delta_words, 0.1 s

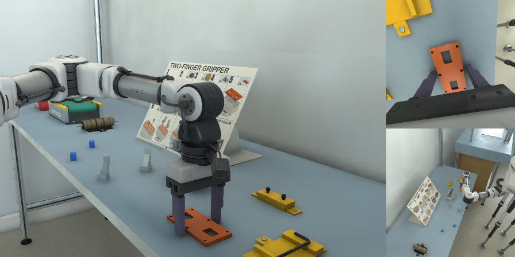R 10 327 615, -1 100 0, -81 -1 -58, 73. Base. Camera 1141, 0 24 97, 100 0 0

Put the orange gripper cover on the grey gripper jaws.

R down 2 tipaway 0 close 40 B500500500
